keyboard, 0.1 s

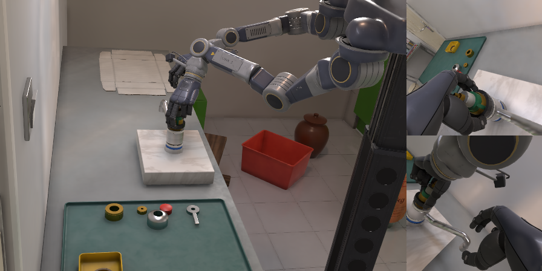R 2 676 1653, -29 94 -18, -80 -34 -49, 46, tips 15 16 124, 24 77 126, 6 78 126, -10 40 67, -22 40 59. L -1 727 1481, 0 100 0, 41 0 91, 49, tips 15 -16 124, 24 -80 125, 6 -79 125, -10 -43 56, -22 -42 51. Base. Camera 884, 5 46 89, 99 -11 0

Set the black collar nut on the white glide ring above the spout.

L> f2 x15
